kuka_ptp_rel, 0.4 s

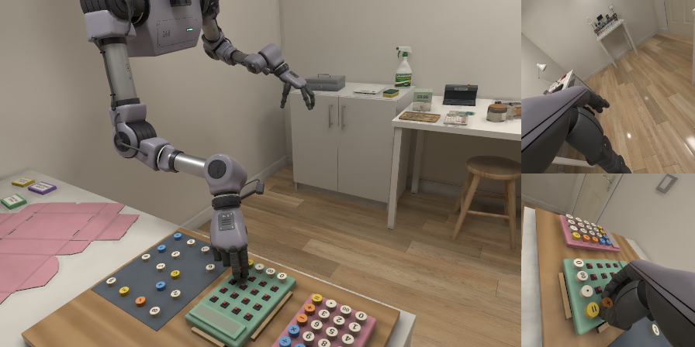R joints 3 11 79 -25 -65 69, 461 -441 52, 2 -1 -100, 49 -87 2, 12, tips 14 34 124, 22 61 125, 5 61 124, -12 43 56, -28 41 51. L joints -40 50 135 13 -55 42, 327 364 202, 0 0 -100, -100 0 0, 96, tips 15 12 123, 26 -105 124, 5 -106 125, -16 -106 122, -40 -102 103. Torso joints 692. Base. Camera 800 -1012 588, -39 82 -42, 91 40 -8

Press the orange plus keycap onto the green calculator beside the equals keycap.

R: PTP_REL {A1 0.52, A2 0.56, A3 1.20, A4 -0.06, A5 -0.68, A6 -0.47}
R: GRIP(13.8)
R: SET_thumb({thumb_x -4.7, thumb_y -30.8, thumb_z 13.0})
R: SET_index({index_x 1.1, index_y 15.0, index_z 4.5})
R: SET_middle({middle_x 0.0, middle_y 15.7, middle_z 6.4})
L: PTP_REL {A1 0.95, A2 -1.41, A3 0.04, A4 0.50, A5 -0.86, A6 -1.62}
